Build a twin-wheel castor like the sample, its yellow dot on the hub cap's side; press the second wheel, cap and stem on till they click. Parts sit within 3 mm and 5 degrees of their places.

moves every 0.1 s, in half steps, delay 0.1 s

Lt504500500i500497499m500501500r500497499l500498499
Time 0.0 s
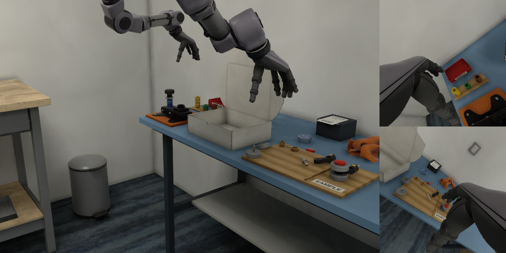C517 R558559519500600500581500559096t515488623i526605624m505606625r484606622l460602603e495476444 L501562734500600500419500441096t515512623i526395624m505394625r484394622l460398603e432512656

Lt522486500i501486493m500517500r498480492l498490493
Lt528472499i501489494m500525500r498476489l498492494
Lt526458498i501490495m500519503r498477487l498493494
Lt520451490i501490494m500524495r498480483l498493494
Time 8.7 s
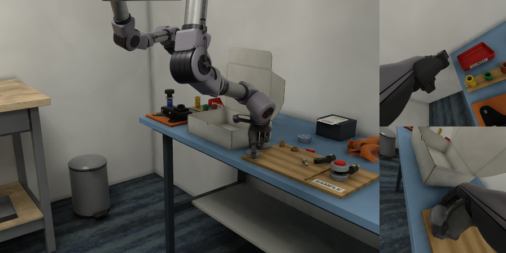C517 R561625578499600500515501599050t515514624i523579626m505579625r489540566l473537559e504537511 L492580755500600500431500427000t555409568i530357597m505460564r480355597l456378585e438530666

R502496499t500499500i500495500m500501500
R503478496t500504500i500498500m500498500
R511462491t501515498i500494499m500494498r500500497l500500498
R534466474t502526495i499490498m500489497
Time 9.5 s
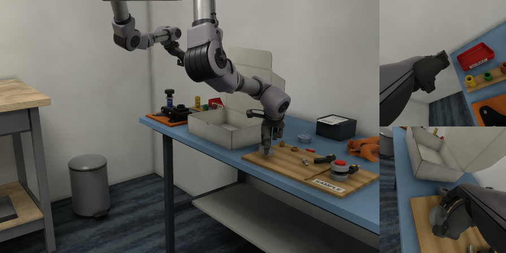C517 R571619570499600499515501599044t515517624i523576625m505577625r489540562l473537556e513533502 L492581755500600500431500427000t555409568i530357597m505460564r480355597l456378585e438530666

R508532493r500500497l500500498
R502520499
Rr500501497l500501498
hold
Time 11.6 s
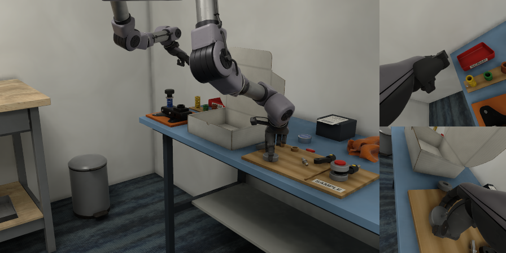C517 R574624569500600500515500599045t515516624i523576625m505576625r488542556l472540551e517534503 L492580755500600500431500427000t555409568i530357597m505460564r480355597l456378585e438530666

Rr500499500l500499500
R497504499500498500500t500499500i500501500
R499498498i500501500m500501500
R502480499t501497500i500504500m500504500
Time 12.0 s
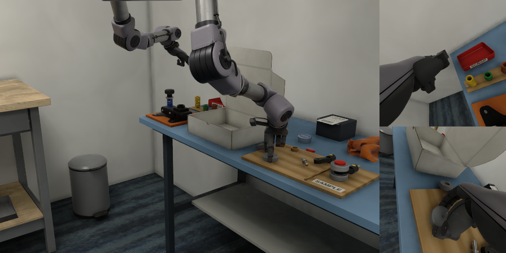C517 R573625569500600500514500599049t515514625i523577625m505578625r488542556l473539551e517534504 L492580755500600500431500427000t555409568i530357597m505460564r480355597l456378585e438530666

R508462498t501493500i501507500m500508500r500499504l500499503
R529458495497496499500t500493500i501507500r500499505l500499505
R553464493495490498500t500496500r500500507 L500500500
R578472491494484497500r500499506l500499505
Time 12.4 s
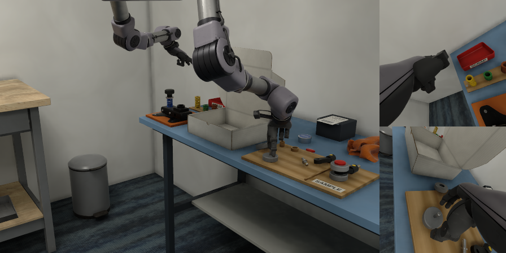C517 R577618568501600498512502599063t515507625i524584625m505585625r489541560l473538555e519532500 L492580755500600500431500427000t555409568i530357597m505460564r480355597l456378585e438530666

R591478486493482495500t500501500i500501500
R597480485493482495500l500500503
R597480485493480495500r500500501
R595480486491480496500
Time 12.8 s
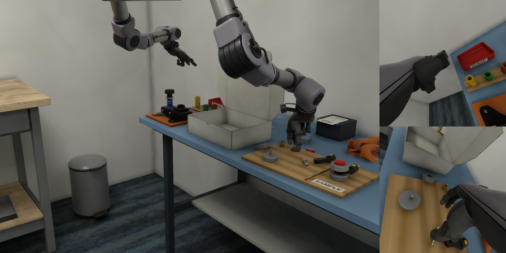C517 R597613565505600494498507600063t515508625i524585625m505586625r489540565l473537559e536529501 L492580755500600500431500427000t555409568i530357597m505460564r480355597l456378585e438530666

R591482486491482496500
R574492489493486495500
R554504491495490496500
R529518495
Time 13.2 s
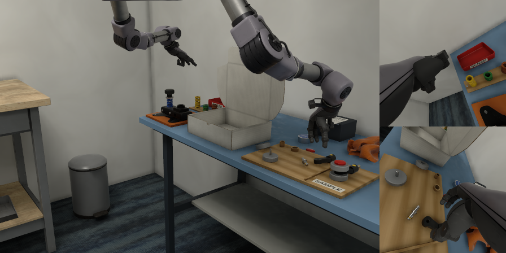C517 R615610562509599489486512598063t515508625i524585625m505586625r489540566l473538559e550528508 L492580755500600500431500427000t555409568i530357597m505460564r480355597l456378585e438530666

R512524498499498498500
R502516499
hold
R500500500
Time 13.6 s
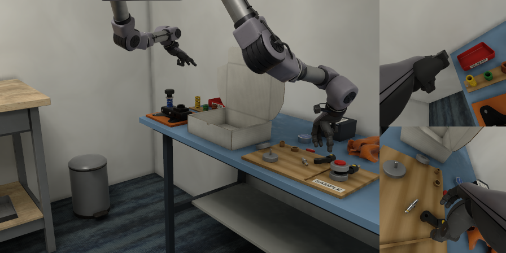C517 R618613562510599488485513598063t515508625i524585625m505586625r489540566l473538559e553529513 L492580755500600500431500427000t555409568i530357597m505460564r480355597l456378585e438530666

hold
Rt500501500i500498500m500498500
R500504500t500504500i499494500m500495500
R500508500t500508500i499491500m500492500
R500508500t500510500i499490500m500490500
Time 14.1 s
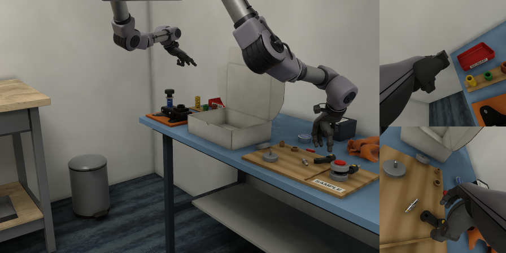C517 R618614562510599488485513598060t515509625i524583625m505584625r489540566l473538559e553529514 L492580755500600500431500427000t555409568i530357597m505460564r480355597l456378585e438530666

R500508500t500511500i499490500m500489500
R500508500t500509500i500495500m500495500
R500508500t500503500i500496500m500496500
R502508499i500499500m500500501
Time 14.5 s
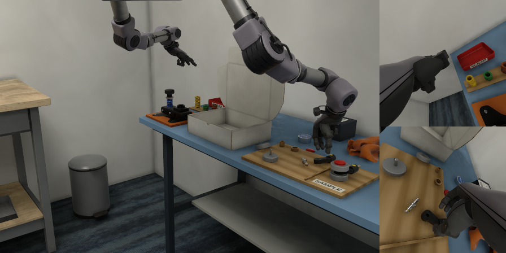C517 R618616562510599488485513598036t515521625i523572625m505572625r489540566l473538559e553529515 L492580755500600500431500427000t555409568i530357597m505460564r480355597l456378585e438530666

R502508499t500510498i499494499m500494499r500500499l500500499
R502508499t500501500i500499500m500499500r500500501l500499500
R500508500t500507499i500497500m500496499r500501500l500500499
R500508500t500497501i500502501m500501501r500500501l500500501
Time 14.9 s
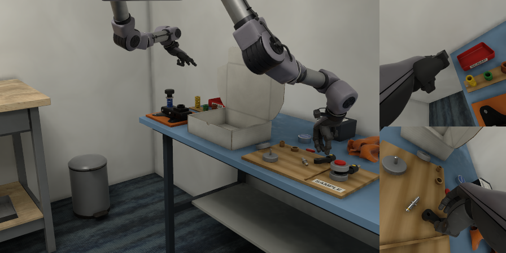C517 R618617562510599488485513598026t515527624i522568625m505569625r489540565l473538559e554530517 L492580755500600500431500427000t555409568i530357597m505460564r480355597l456378585e438530666

R500508500
R500512500i500502500
R502518499
R502524499
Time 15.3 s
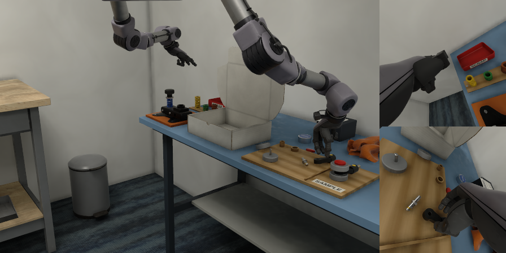C517 R618619561510599488485513598030t515525625i522569626m505570626r489540566l473538560e554530518 L492580755500600500431500427000t555409568i530357597m505460564r480355597l456378585e438530666

R502526499
R500518500
R500506500
hold
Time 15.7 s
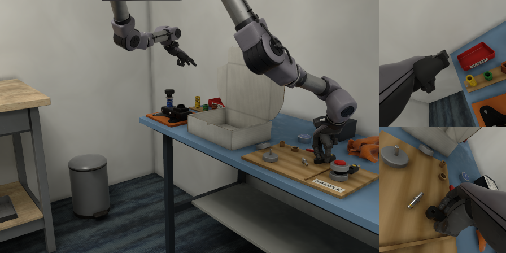C517 R618624561510599489485513598031t515524625i523570625m505570626r489540566l473538560e555531523 L492580755500600500431500427000t555409568i530357597m505460564r480355597l456378585e438530666

hold
Rt500503500i500498500m500497500
R500500500500502500500t500507500i500495500m500494500
hold
R500500500498500501500t500506500i500495500m500494500
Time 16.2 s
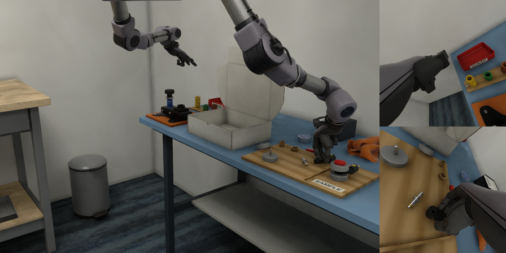C517 R619624561510599488486513598023t515528625i522567625m505566626r489540566l473538560e555531523 L492580755500600500431500427000t555409568i530357597m505460564r480355597l456378585e438530666

Rt500506500i500495500m500494500
R500500500500500500500t500501500i500499500m500497500
Rt501511497i500496499m500496498r500500499l500500499
R499498498t502521492i499492497m500492495r500500497l500500497
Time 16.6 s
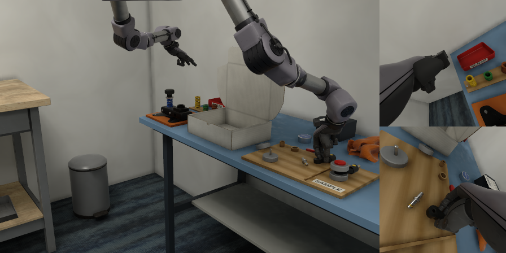C517 R619624561510599488486514598019t515530626i522564626m505562626r489540566l473538560e555531523 L492580755500600500431500427000t555409568i530357597m505460564r480355597l456378585e438530666

R498480501t503528489i499487496m500488494
R494464501500504500500t502525489i499487495r500500497
R478462501502518499500t502525490i499485495m500487494r500500497l500500498
R460468502504532500500r500500497l500500498
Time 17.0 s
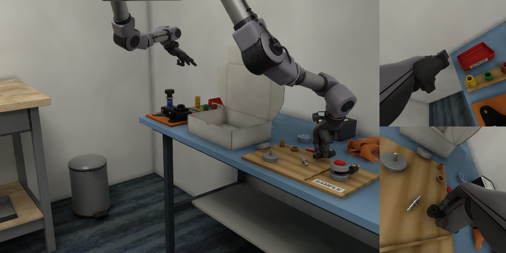C517 R617619561510599488489514598015t515533624i522565625m505562625r489540563l473538557e553530519 L492580755500600500431500427000t555409568i530357597m505460564r480355597l456378585e438530666

R443478504507542501500r500500497l500500498
R435482506507550501500r500500497l500500498
R430486507510554501500
R430486507510554501500r500501497l500501498
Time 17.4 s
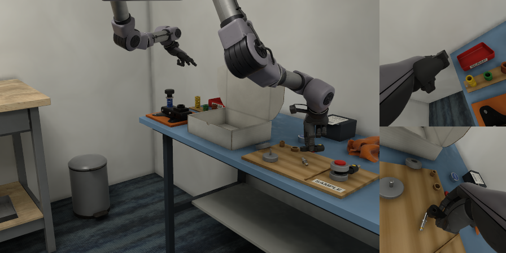C517 R605614562505599489521509597015t515533624i522564625m505562625r489540559l473538554e540530504 L492580755500600500431500427000t555409568i530357597m505460564r480355597l456378585e438530666

R432484506507554501500
R433484507507554501500
R431486508509554500500t504525490r500501499l500501498
R432488506509552500500
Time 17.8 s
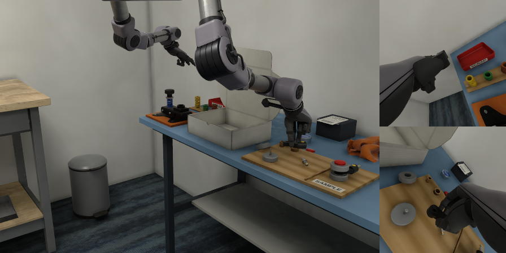C517 R590610564501600494558504581015t515533624i522564625m505562625r488541557l473538553e520531499 L492580755500600500431500427000t555409568i530357597m505460564r480355597l456378585e438530666

R441492505507546501500
R456498504504536500500
R476510502502522499500
R489520501
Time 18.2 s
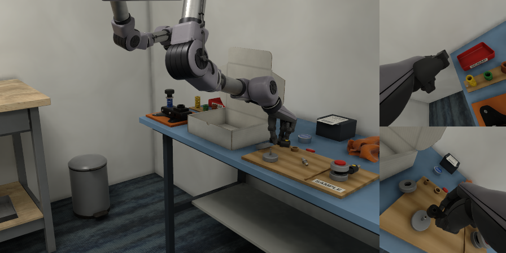C517 R578609565501600499580500560015t515533624i522564625m505562625r488542556l472539551e501532502 L492580755500600500431500427000t555409568i530357597m505460564r480355597l456378585e438530666

R498514501
R500504500501500502500
hold
R500500500500500500500
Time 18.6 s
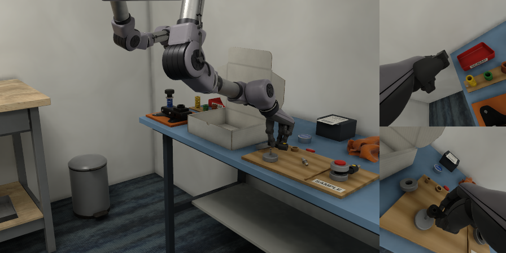C517 R578612565500600499581500558015t515533624i522564625m505562625r488542556l472539551e499533504 L492580755500600500431500427000t555409568i530357597m505460564r480355597l456378585e438530666

hold
hold
R500506496503500498500
R496514493504500495500
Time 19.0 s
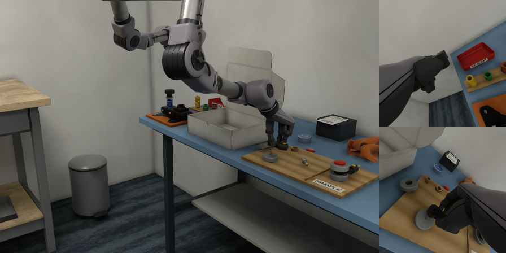C517 R578612565501600499581500558015t515533624i522564625m505562625r488542556l472539551e499533504 L492580755500600500431500427000t555409568i530357597m505460564r480355597l456378585e438530666

R493518492504500495500
R495520496
R499522498502500499500
R500524500502500499500
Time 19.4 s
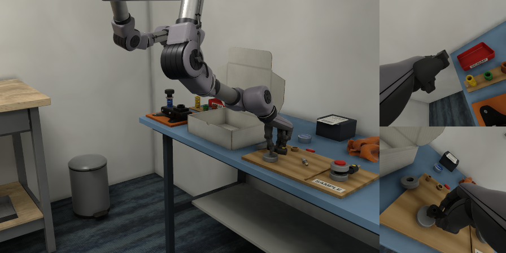C517 R577616564503600502581496558015t515533624i522564625m505562625r488542556l472539551e498532504 L492580755500600500431500427000t555409568i530357597m505460564r480355597l456378585e438530666

R500524500
R500522500
R500512500
R500504500
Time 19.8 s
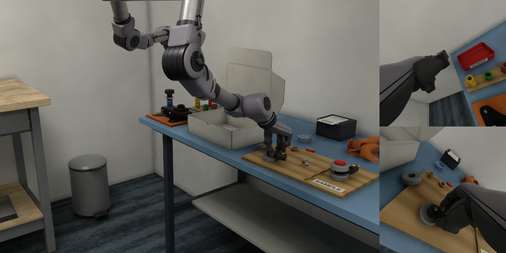C517 R577621564503600503581496558015t515533624i522564625m505562625r488542556l472539551e499534506 L492580755500600500431500427000t555409568i530357597m505460564r480355597l456378585e438530666

hold
hold
R500500500500502500500t502519494i499489497m500491497r500501500l500501500
Rt501507498i500496499m500497499
Rt500499500i500501500m500501500r500499500l500499500
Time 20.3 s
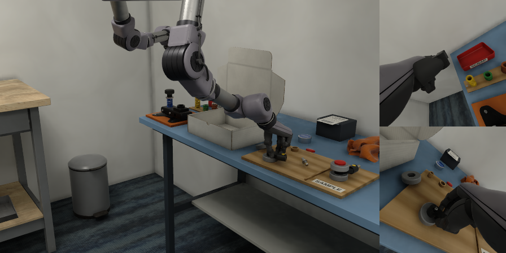C517 R577621564503600503581496558016t515533624i522564625m505562625r488542556l472540551e499534507 L492580755500600500431500427000t555409568i530357597m505460564r480355597l456378585e438530666

R500500500500498500500r500499500l500499500
Ri500501500
R500496500500498500500t500499500i500501500m500501500
R499478503t500498500i500503500m500503500
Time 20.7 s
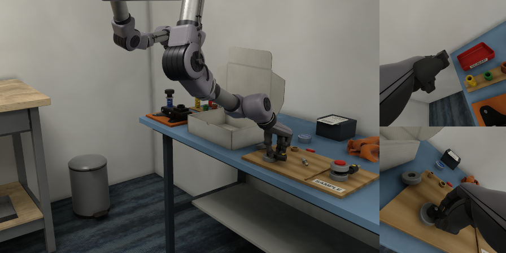C517 R577621564503600503581496558019t515531624i522566626m505564625r488542556l473539551e499534506 L492580755500600500431500427000t555409568i530357597m505460564r480355597l456378585e438530666

R500460509498498501500t500492500i501507500m500507500r500499503l500499502
R499458530494490501500t500490500i501509500m500509500r500499505l500499505
R495468557489478501500t500488500i501510500m500511500r500499507l500498505
R492480584486470503500t500489500i501510500m500511500r500499506l500499505
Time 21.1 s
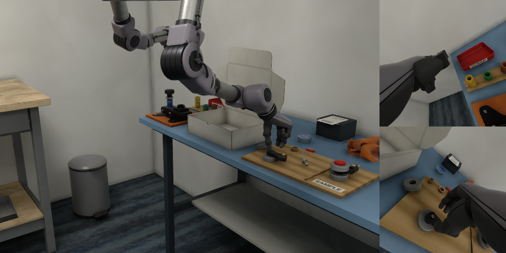C517 R576613568503600500578498563035t515522625i523574626m505571626r489541560l473538554e498533506 L492581755500600500431500427000t555409568i530357597m505460564r480355597l456378585e438530666

R490486602482464505500t500489500i501510500m500511500r500500505l500500504
R491490608482460508500t500490500i501509500m500510500
R491490608482460508500
R493498586484468504500i500501500
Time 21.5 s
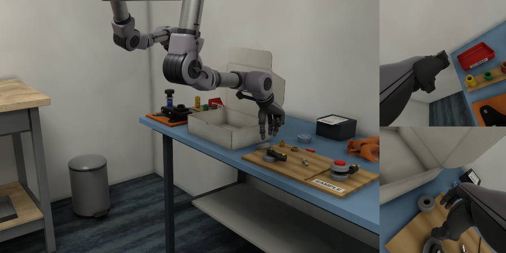C517 R574610589501599487557510581061t515510625i524586626m505585626r489540566l473538559e498540525 L492580755500600500431500427000t555409568i530357597m505460564r480355597l456378585e438530666

R492508564489476504500
R495518537494486501500
R501524513498494501500
R500518500
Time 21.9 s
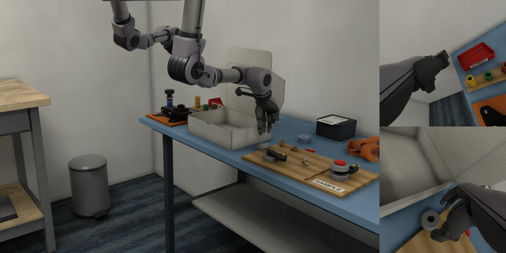C517 R573613601501598480544517588064t515508625i524586626m505587626r489540566l473538559e501543542 L492580755500600500431500427000t555409568i530357597m505460564r480355597l456378585e438530666

hold
hold
hold
R498518497
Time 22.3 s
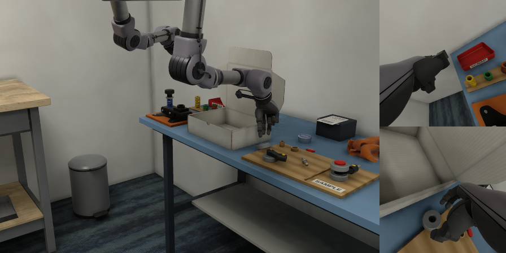C517 R573614601501598480544517588064t515508625i524586626m505587626r489540566l473538559e502543542 L492580755500600500431500427000t555409568i530357597m505460564r480355597l456378585e438530666

R499534494
R500538496
R501536497
R499532498499498498500
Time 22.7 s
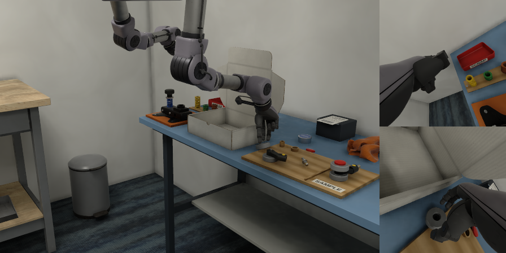C517 R573621600501598480544517588064t515508625i524586626m505587626r489540566l473538559e503543542 L492580755500600500431500427000t555409568i530357597m505460564r480355597l456378585e438530666

R498526497
R499514498500500500500
hold
hold
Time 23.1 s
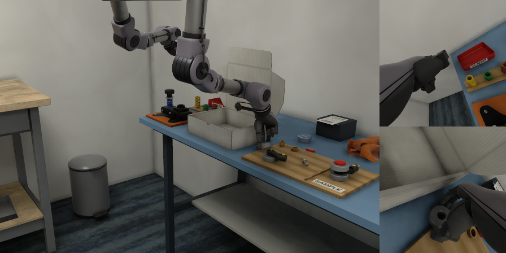C517 R573625600501598480543518588064t515508625i524586626m505587626r489540566l473538559e504543543 L492580755500600500431500427000t555409568i530357597m505460564r480355597l456378585e438530666

hold
Rt500502500m500498500
R500500500500502500500t500505500i500496500m500495500
hold
R500500500500500500500t500504500i500496500m500495500
Rt500504500i500496500m500495500
Rt500504500i500496500m500495500
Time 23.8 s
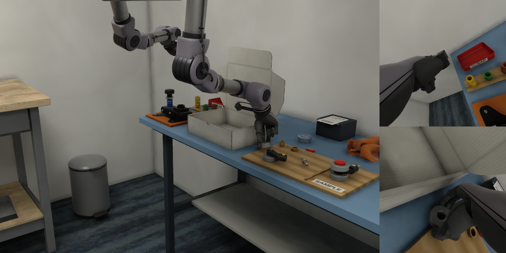C517 R573625600501598480544518588055t515512625i524582626m505582626r489540566l473538559e504543543 L492580755500600500431500427000t555409568i530357597m505460564r480355597l456378585e438530666

Rt500504500i500495500m500494500
R500496500t500499500i500495500m500500499
R500478496503498501500t501510499i500495499m500495498
R500458484505496504500t502532492i499486497m500485495r500500498l500500498
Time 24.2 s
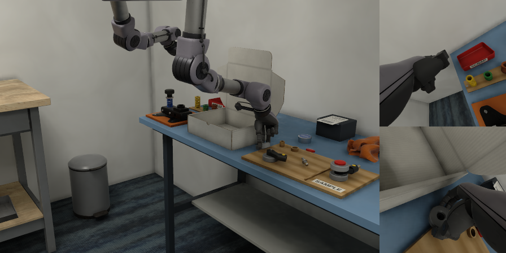C517 R573625600501598480544518588051t515513625i523578626m505578626r489540566l473538559e504543543 L492580755500600500431500427000t555409568i530357597m505460564r480355597l456378585e438530666

R504452454510492510500t505551481i498477494m500476492r500500497
R508454424519488517500t506554477i498473493m500474491l500500497
R508458399524484523500t507554476i498470491m500471489r500500497
R507462393527482528500t507553476r500500497l500500498
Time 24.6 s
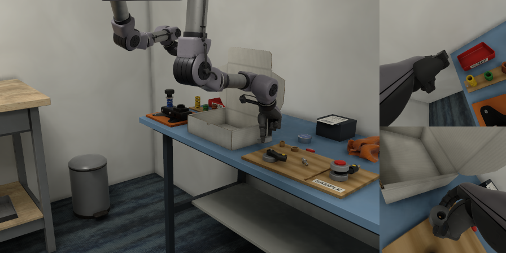C517 R573616591496599488538513592046t514516624i523578625m505577625r489540563l473538557e507542527 L492580755500600500431500427000t555409568i530357597m505460564r480355597l456378585e438530666

R506468400526482527500l500500498
R508476416522486522500t508553476i498471492r500500497l500500498
R505496447513492516500
R503514476507496508500r500501497l500501498
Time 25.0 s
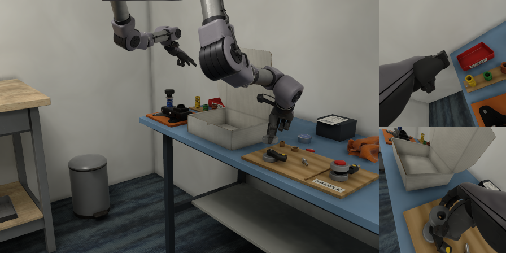C517 R574609571479598503524502597046t513516624i523577625m505577625r489540560l473538554e525529496 L492581755500600500431500427000t555409568i530357597m505460564r480355597l456378585e438530666

R500516496
R500506500501500502500
Rr500501498l500501498
hold
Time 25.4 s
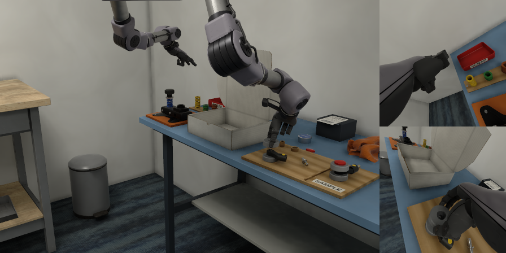C517 R574611568475597506523500597046t513516624i523577625m505577625r488541557l473539553e529527495 L492580755500600500431500427000t555409568i530357597m505460564r480355597l456378585e438530666

R500502500
R500510500497500499500
R500520500496500500500
R500524500
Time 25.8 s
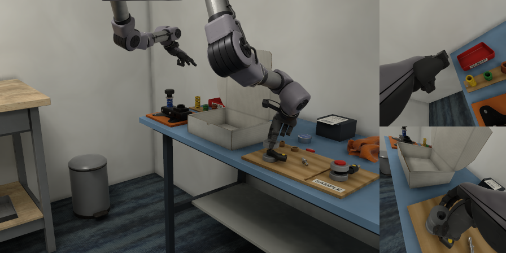C517 R574613568475597505523501597046t513516624i523577625m505577625r488542556l472539551e528528495 L492580755500600500431500427000t555409568i530357597m505460564r480355597l456378585e438530666

R500522500t509553476m500471490r500501500l500501500
R500522500
R500524500
R499528498
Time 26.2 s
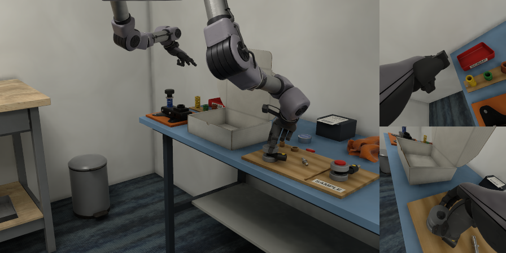C517 R575617568475597504523501597046t516516625i523577625m505576625r488543555l472540551e528530499 L492580755500600500431500427000t555409568i530357597m505460564r480355597l456378585e438530666

R496534497
R494530497
hold
R496500500t506551474i497464489m500480493
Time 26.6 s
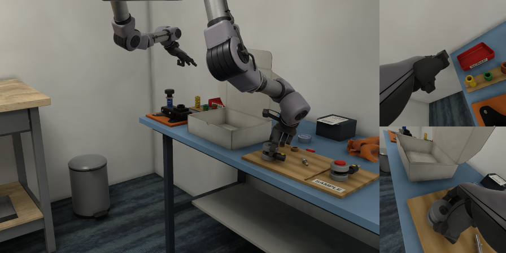C517 R574621568475597504522502597022t517530622i523573624m505561621r488543556l472540551e528532501 L492581755500600500431500427000t555409568i530357597m505460564r480355597l456378585e438530666

R502484499t504539481i497466489
R502484499t504536482m500481492
R500486500t505531485i498474491m500484493l500500499
R500490500t506526489i499484494m500487494
